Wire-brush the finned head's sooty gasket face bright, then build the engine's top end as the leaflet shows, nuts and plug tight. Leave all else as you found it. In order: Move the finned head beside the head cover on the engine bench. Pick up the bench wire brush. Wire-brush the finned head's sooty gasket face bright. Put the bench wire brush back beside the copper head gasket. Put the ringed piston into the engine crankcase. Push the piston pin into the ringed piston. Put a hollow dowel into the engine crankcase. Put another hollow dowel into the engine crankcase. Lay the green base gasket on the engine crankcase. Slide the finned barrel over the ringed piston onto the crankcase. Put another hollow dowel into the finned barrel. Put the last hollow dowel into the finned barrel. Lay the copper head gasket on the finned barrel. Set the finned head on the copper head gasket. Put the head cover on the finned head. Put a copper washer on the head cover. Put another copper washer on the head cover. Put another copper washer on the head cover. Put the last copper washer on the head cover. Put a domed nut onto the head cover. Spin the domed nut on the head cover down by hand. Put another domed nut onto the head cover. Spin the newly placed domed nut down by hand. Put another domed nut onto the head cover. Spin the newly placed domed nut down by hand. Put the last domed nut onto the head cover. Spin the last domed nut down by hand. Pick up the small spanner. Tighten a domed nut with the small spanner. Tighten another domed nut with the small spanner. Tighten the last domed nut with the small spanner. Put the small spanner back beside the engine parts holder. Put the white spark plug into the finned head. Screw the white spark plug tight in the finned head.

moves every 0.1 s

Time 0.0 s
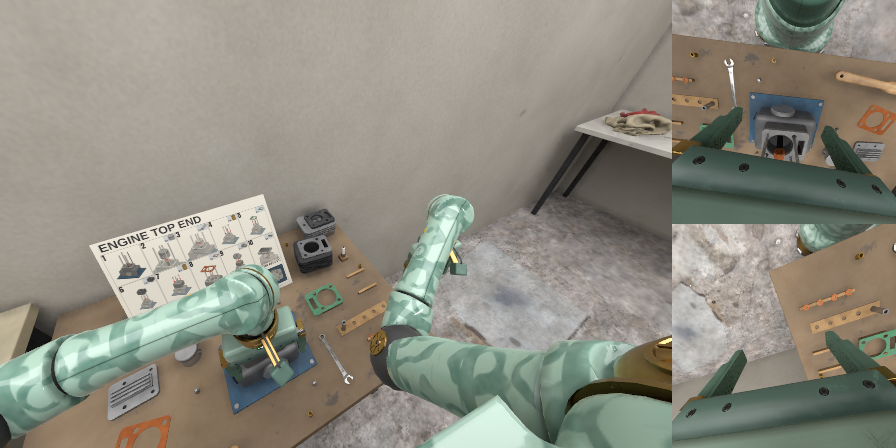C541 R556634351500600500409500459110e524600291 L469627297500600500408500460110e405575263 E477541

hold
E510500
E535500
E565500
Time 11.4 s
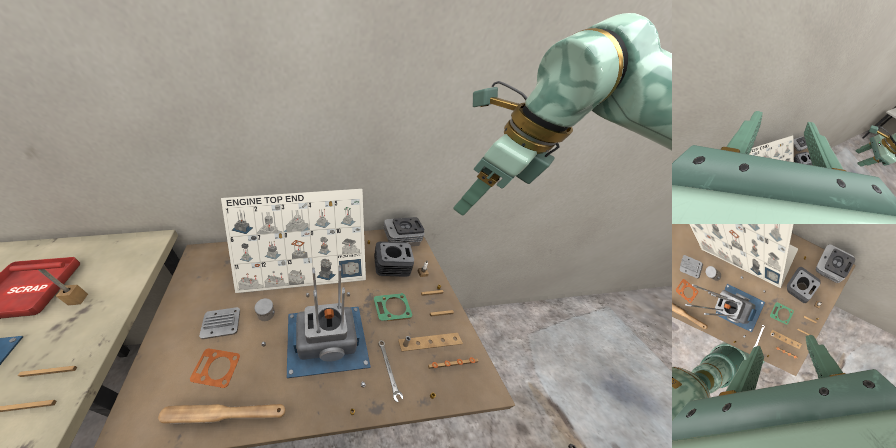C541 R557564340481597518570500572060e618533283 L442490344542526587590499457060e371520265 E500541

L494497501502497502500
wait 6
L501499499
hold
hold
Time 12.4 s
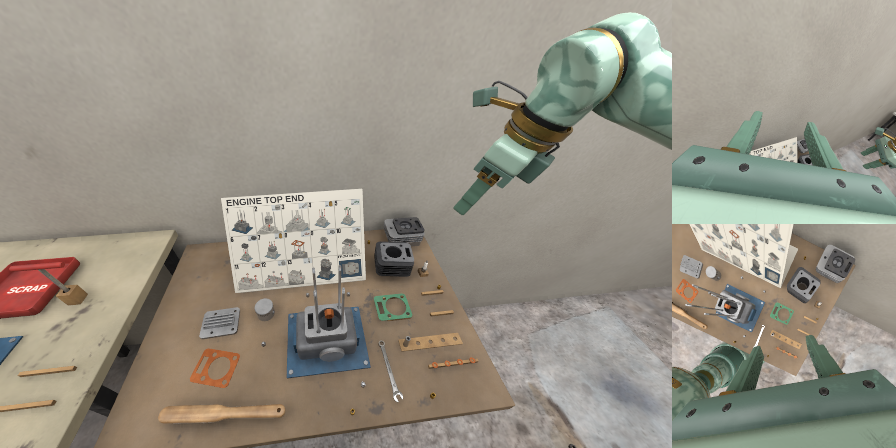C541 R557564340481597518570500572060e618532283 L441489344540526588591500459060e371520265 E500541

hold
B501502504
B502507516
B505515532
B507522547
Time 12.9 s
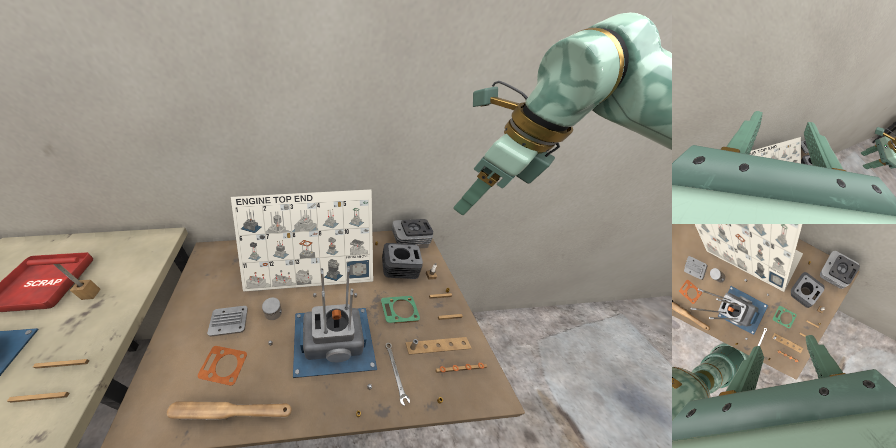C541 R556564340481596518570501572060e616532283 L441489344540526588591500459060e370520265 E500541

B508528559
B508532568
L499499499500500500500 B509534571
L500499498 B509534572
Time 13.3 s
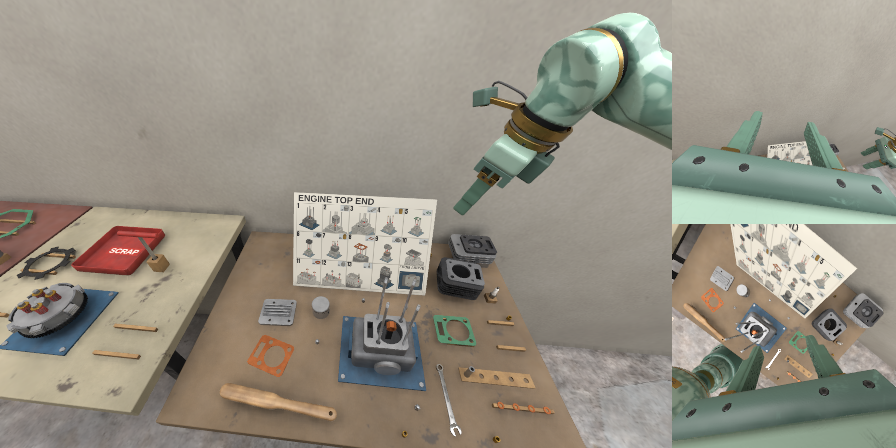C541 R557564340481597518570500572060e618532283 L441489344540526588591500459060e371520265 E500541

R500499499 B509532569
B508528562
B507524551
B505518538
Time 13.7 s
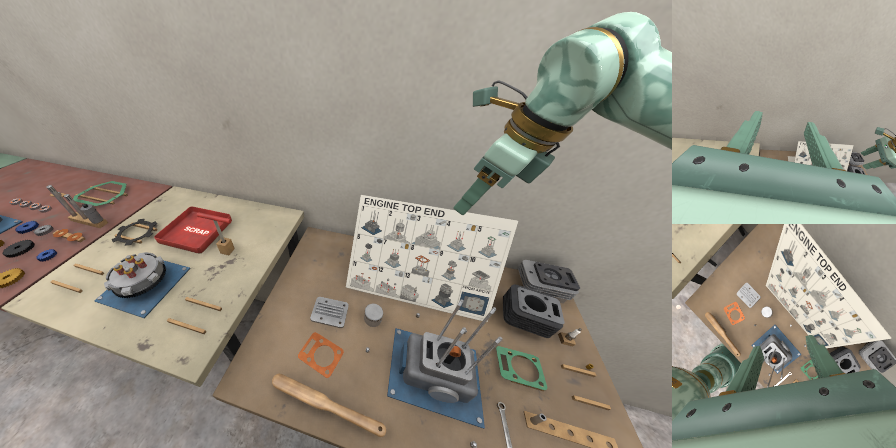C541 R557564340481597518570500572060e618532283 L441489344540526588591500459060e372520265 E500541

B503510521
hold
hold
hold
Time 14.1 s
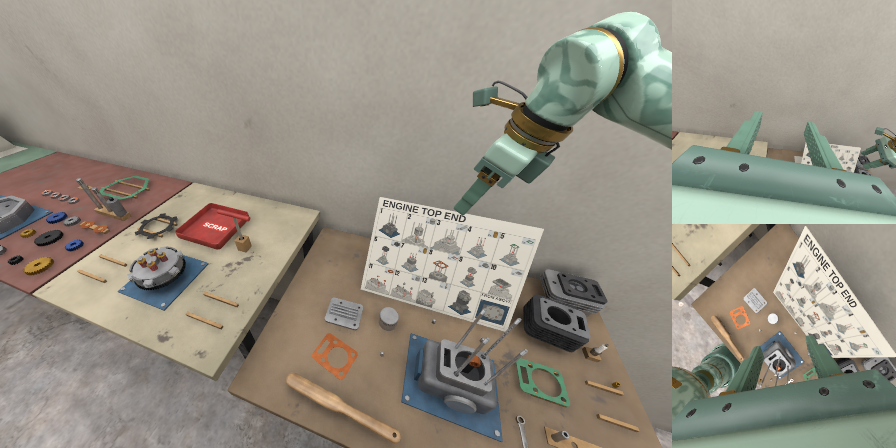C541 R557564340481597518570500571060e617532283 L441489344540526588591500459060e371520265 E500541

hold
hold
hold
hold
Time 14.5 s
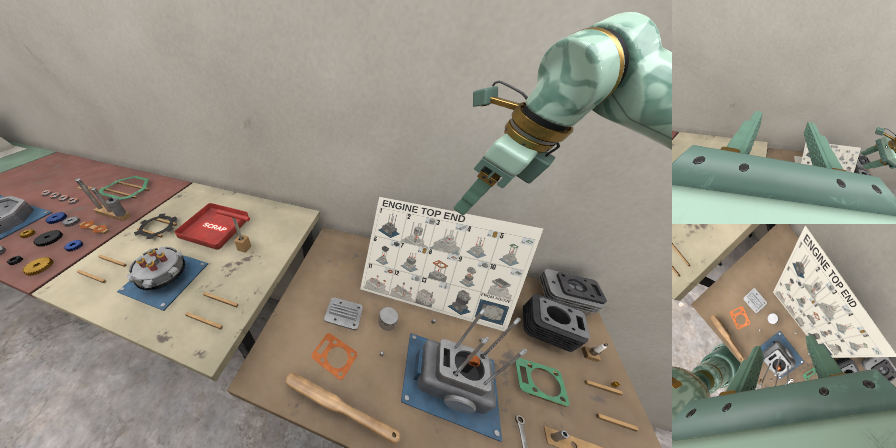C541 R557564340481597518570500572060e618532283 L441489344540526588591500459060e372520265 E500541

hold
hold
hold
R500501500 L500501500
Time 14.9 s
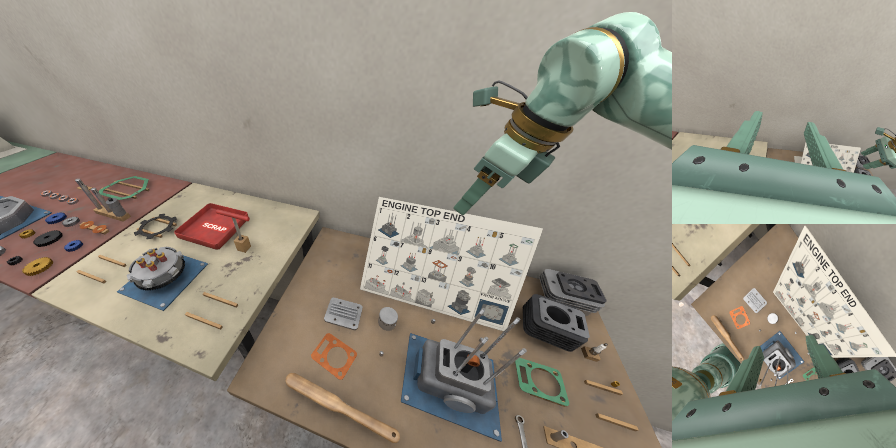C541 R557564340481597518570500572060e618532283 L441489344540526588591500459060e371520265 E500541

R500505500e500504501 L500505500e501508504
R500511500e501510501 L500511500e501516507
R500517500e502516502 L500517501e501521508
R500521500e502521503 L500522501e501525508
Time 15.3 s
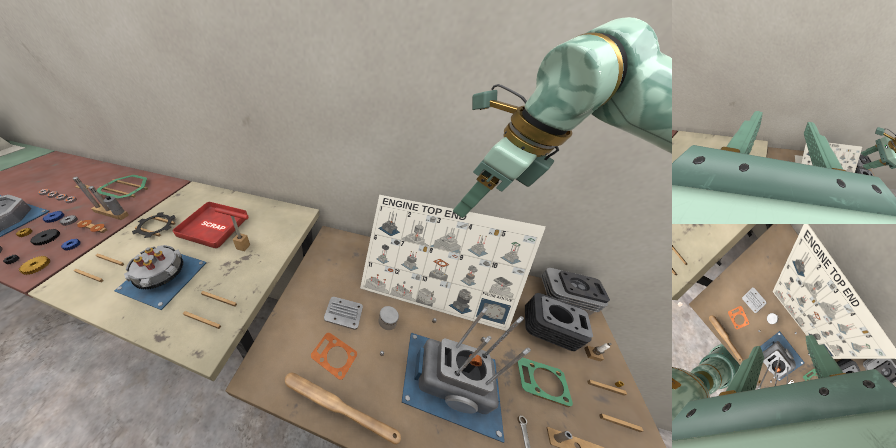C541 R557565340481597518570500571060e618534283 L441490343540526588591500459060e371523266 E500541

R500527500499500500500e502525504 L500527501e500530508
R500526501e503524503 L501526501e500529507
R500525500e503525503 L500525500499500500500e500527507
R500522499e503524503 L500523500e500525507
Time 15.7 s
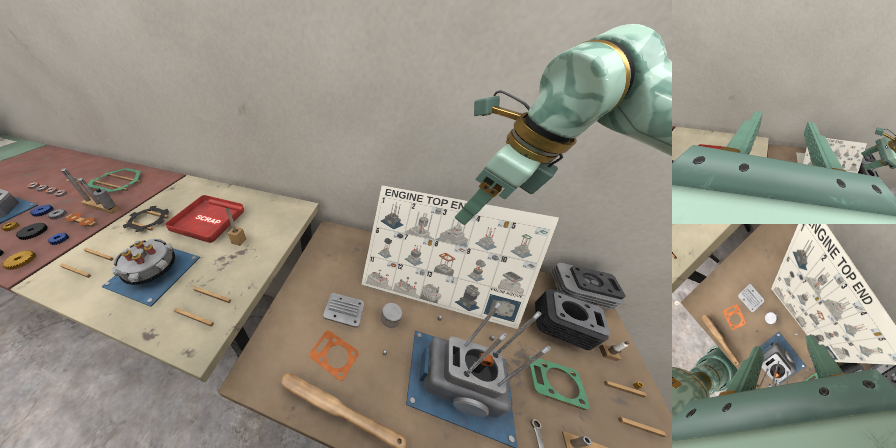C541 R557566336481597517570501572060e619533280 L441491340540526588591500459060e371524265 E500541

R500522499e503524503 L500522500e500524507
R500520500e502522504 L501520500e500523506
R500520500e502522504 L500520500e499523506
R500520500e502521504 L500519499e499522506
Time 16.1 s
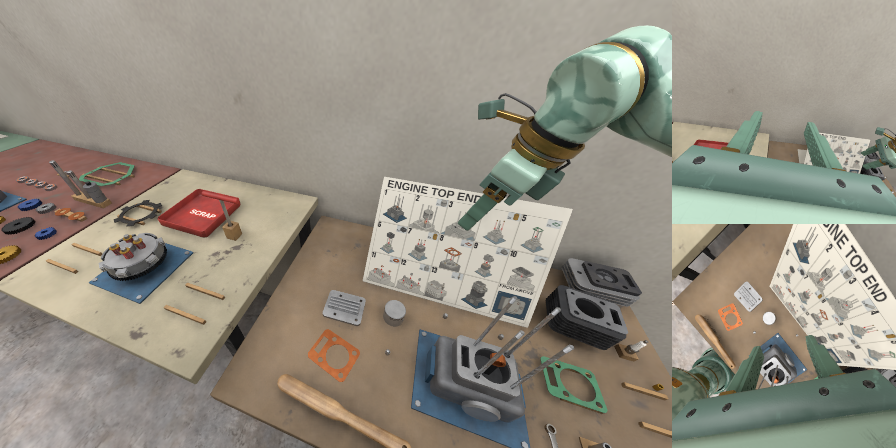C541 R557566332481597517570501571060e620534279 L441491337540527588591500459060e371525265 E500541

R500519499e503521504 L500519499e499522506
R500521499e503522504 L500521500e499524507
R500521500e503524504 L500521500e500525508
R500519500e502521504 L500519499e500522507
